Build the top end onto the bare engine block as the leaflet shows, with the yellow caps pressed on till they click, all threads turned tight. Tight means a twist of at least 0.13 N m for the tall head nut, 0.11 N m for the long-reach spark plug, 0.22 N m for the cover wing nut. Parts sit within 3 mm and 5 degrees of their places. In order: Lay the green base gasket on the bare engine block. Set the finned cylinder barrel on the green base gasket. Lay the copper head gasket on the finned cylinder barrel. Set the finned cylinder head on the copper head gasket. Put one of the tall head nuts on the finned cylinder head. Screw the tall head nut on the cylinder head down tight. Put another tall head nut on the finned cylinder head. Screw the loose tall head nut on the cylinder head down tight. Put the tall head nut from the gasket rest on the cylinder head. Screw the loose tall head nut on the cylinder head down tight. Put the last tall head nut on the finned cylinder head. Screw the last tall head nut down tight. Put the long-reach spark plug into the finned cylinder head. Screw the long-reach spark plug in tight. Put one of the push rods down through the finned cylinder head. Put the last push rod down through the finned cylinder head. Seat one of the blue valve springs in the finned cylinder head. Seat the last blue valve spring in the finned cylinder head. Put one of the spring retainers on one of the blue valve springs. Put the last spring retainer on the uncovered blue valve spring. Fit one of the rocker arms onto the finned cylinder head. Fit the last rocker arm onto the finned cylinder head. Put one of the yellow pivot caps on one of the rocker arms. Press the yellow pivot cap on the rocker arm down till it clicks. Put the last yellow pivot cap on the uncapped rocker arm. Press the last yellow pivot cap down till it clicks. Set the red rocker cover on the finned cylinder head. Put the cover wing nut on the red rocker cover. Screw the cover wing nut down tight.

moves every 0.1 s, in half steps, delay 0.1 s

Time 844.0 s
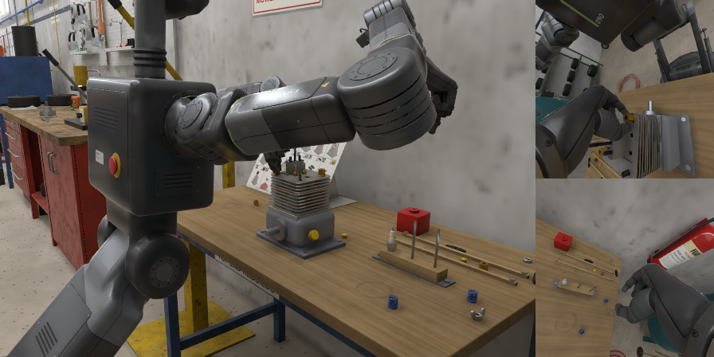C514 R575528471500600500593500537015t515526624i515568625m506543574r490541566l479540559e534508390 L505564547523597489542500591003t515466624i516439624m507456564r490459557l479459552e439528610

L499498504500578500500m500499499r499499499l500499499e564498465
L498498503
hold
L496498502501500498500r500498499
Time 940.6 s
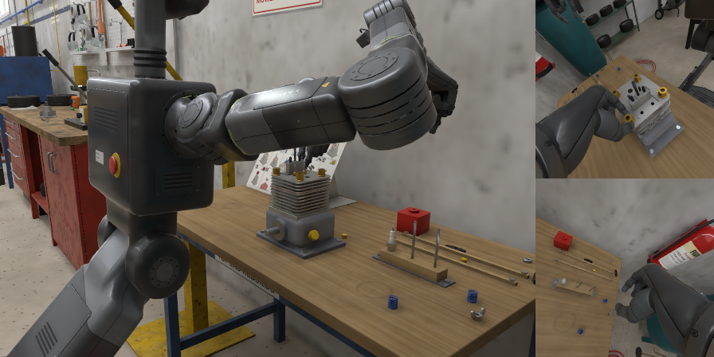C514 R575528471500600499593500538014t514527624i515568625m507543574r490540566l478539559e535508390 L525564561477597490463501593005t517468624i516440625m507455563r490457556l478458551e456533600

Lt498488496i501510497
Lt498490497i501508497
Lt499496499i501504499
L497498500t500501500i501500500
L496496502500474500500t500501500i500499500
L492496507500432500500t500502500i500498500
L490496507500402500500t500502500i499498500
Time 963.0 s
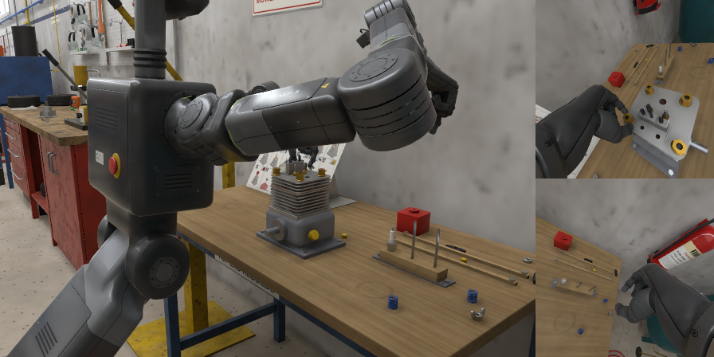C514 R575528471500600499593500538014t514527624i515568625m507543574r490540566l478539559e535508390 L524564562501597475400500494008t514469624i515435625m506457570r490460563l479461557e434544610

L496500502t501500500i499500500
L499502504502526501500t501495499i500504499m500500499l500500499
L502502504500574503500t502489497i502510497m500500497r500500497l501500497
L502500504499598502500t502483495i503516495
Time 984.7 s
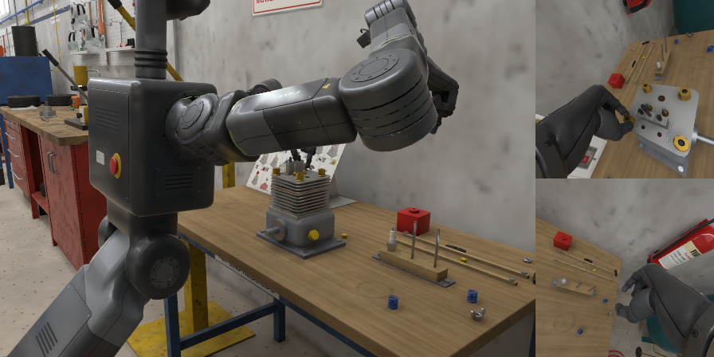C514 R575528471500600500593500538014t514527624i515568625m507543574r490540566l478539559e535508390 L524564561499599486401500511003t515466624i516441627m507456564r491459557l479460552e436541610

L496500502500524500500
L497500500499526502500r500499499l500499499
L497500500499526502500
L496500499500526500500
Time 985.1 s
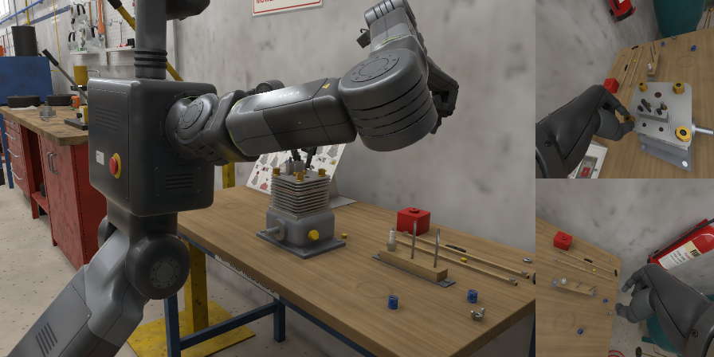C514 R575528471500600500593500538014t514527624i515568625m507543574r490540566l478539559e535508390 L524564562496599486404500526003t518467624i515441627m507455563r490458556l478458551e436542609

L496500499500526500500
L496500499500526500500
L494500498499526502500
L494498498499526502500t497466483
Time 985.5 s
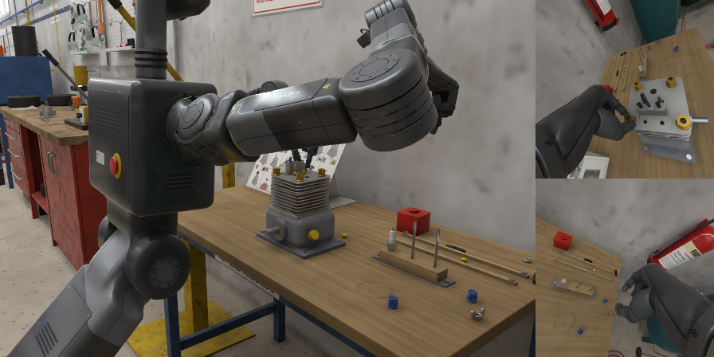C514 R575528471500600500593500538014t514527624i515568625m507543574r490540566l478539559e535508390 L525564562494599487410501544003t521466624i515441627m507455563r490457556l478458551e438542608

L494498498500528503500
L494498498502526501500
L492498497500518500500t494467484
L492498497
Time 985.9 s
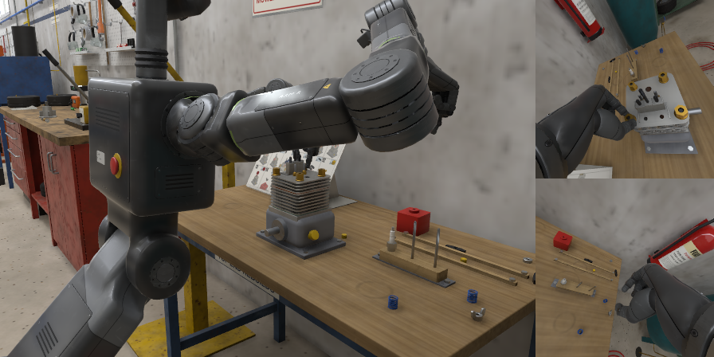C514 R575528471500600500593500538014t514527624i515568625m507543574r490540566l478539559e535508390 L525564562493599489418500557002t523465624i515441627m507455563r490457556l478458551e440542608

hold
Lt492468484i509544475
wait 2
Lt495483494i504524491
Lt501500500i500501500
Lt500501500i500499500
Lt499502500i499500500
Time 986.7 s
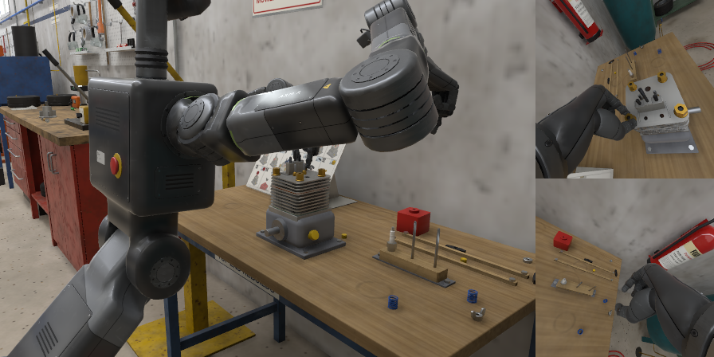C514 R575528471500600500593500538014t514527624i515568625m507543574r490540566l478539559e535508390 L525564562493599488418501558004t524466624i517439628m507455563r490457556l478458551e441542607

Lt499502500i499500500
Lt499503500i499499499
Lt497508500i498490498m500501504r500500503l500502503
Lt495508500i500490495r500501504
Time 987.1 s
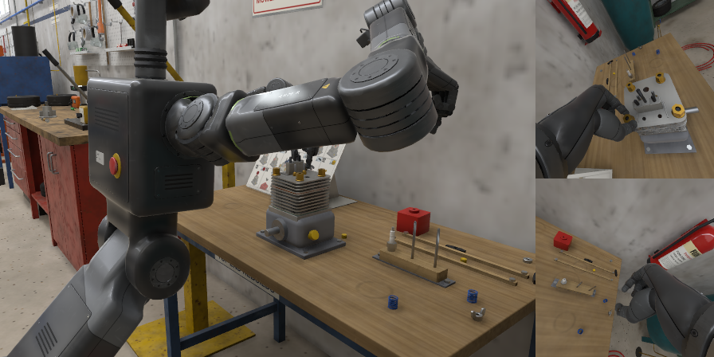C514 R575528471500600500593500538014t514527624i515568625m507543574r490540566l478539559e535508390 L524564561492599488419500559007t523468624i515437628m507455563r490457556l478458551e441542607

Lt494505500m500501508r500502507l501502506
Lt495500500i500499498l500500504
Li500503501m500500506r500500503l501500502
Li500504502r500500502l500500502
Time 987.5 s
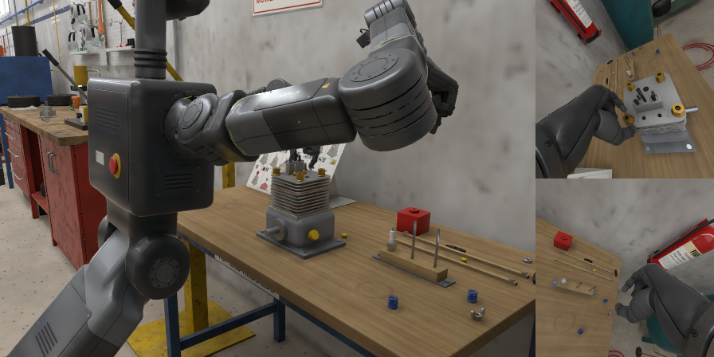C514 R575528471500600499593500538014t514527624i515568625m507543574r490540566l478539559e535508390 L524564561492599488419500559018t517475624i515428623m507457570r490459563l478460556e441543607

Lr500500502
Lt499500500m499500502
Lr500500502l500500501
L497498500500494500500t499499500i500502500l501501502
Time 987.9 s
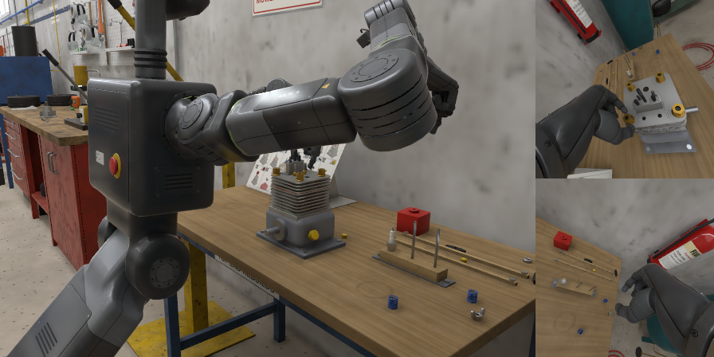C514 R575528471500600500593500538014t514527624i515568625m507543574r490540566l478539559e535508390 L524564561492599488419500559015t515474624i515432626m506457574r490459565l478460558e441543607

L497498500500470500500t500497499i501505499m500499500r500501500l501501501
L496496502500444500500t500499500i500501500r500501500
L494496501500430500500e472486514
L494496501500430500500
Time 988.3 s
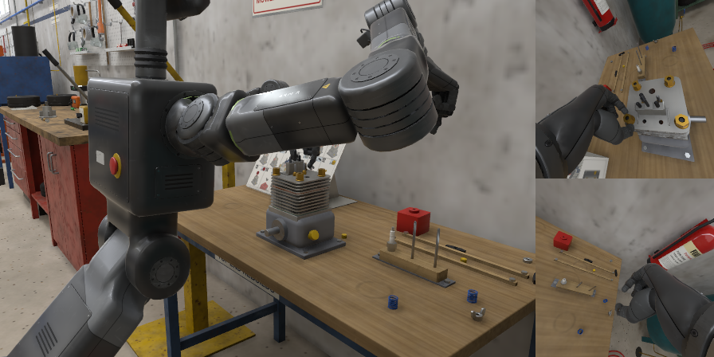C514 R575528471500600500593500538014t514527624i515568625m507543574r490540566l478539559e535508390 L524564562495599487407500536012t515472624i515434625m506456574r490460566l479461559e438542608

L496498499500454500500
L497500500t500499500i500503500
Lt500496500i500506500
L499500502500500500500
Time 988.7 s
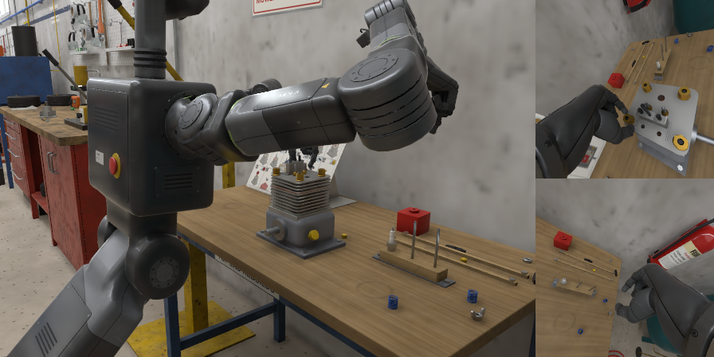C514 R575528471500600500593500538014t514527624i515568625m507543574r490540566l478539559e535508390 L524564561498599486401500510012t515472624i515434626m506456574r490460566l479461559e436540610

Lt500496500i501506500
Lt500497500i501506500
Lt500497500i500501499
Lt500496499i501508498
